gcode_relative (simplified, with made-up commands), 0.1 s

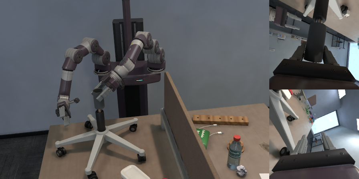R 639 -336 201, 97 25 -1, 6 -20 98, 50. L 652 -141 354, 45 -71 -54, 85 53 0, 58. Base. Camera 2008 120 1146, -87 -4 -49, -2 100 -5

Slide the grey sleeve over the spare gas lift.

T2 G91 G1 X0.0 Y-0.1 Z-0.7 A0.0 B0.0 C0.0 S54.7
